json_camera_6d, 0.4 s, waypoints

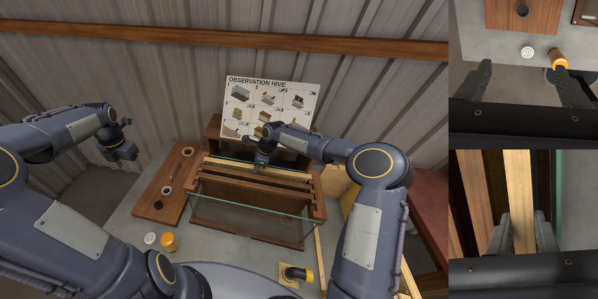R 139 83 772, -18 66 73, 24 -69 69, 25. L -347 65 628, -1 71 71, 97 17 -16, 74. Base. Camera 891, 0 -71 -71
{"right": {"position": [0.139, 0.083, 0.772], "rotation": [-0.955, -0.293, 0.036, 0.237, -0.688, 0.686], "gripper": 0.025}, "left": {"position": [-0.347, 0.065, 0.628], "rotation": [0.234, -0.685, 0.690, 0.972, 0.169, -0.162], "gripper": 0.074}, "base": [0.000, 0.000, 0.000]}

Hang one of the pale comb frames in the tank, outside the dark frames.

{"right": {"position": [0.140, 0.088, 0.777], "rotation": [-0.953, -0.303, 0.025, 0.237, -0.685, 0.689], "gripper": 0.036}, "left": {"position": [-0.347, 0.065, 0.628], "rotation": [0.234, -0.685, 0.690, 0.972, 0.169, -0.162], "gripper": 0.074}, "base": [0.000, 0.000, 0.000]}
